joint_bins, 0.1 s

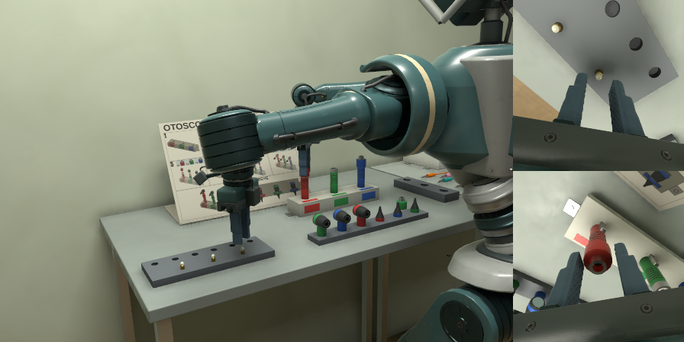R joints 88 -14 -88 50 -94 90 -163, 497 124 925, 1 -1 -100, 73 -69 1, 36. L joints 109 98 -123 124 -100 79 -114, 299 415 860, 0 0 -100, 62 -79 1, 26. Torso joints 369. Base. Camera -587 796 1248, 87 -42 -24, -44 -89 -5

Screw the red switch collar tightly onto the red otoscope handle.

128 127 128 127 128 129 127 83 128 128 128 128 128 128 128 60 128 128 128 128
